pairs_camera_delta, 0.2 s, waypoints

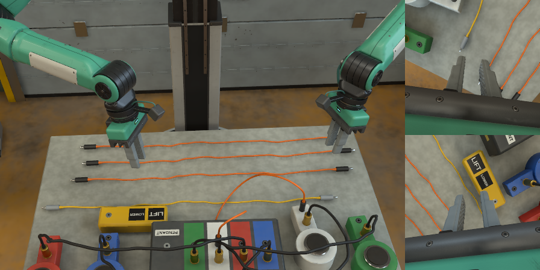R -152 55 1195, 16 81 57, -29 59 -76, 24. L 324 24 1261, -15 81 57, -34 -59 74, 22. Base. Camera 1108, 0 -68 -73

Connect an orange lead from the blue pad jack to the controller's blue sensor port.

R: position x=-36 y=-4 z=+29 rotation rx=+3.0 ry=-8.3 rz=+3.6 | L: position x=+13 y=+0 z=+22 rotation rx=+3.6 ry=+7.9 rz=-3.9 | base forward=+0 left=+0 turn_left=+0.0
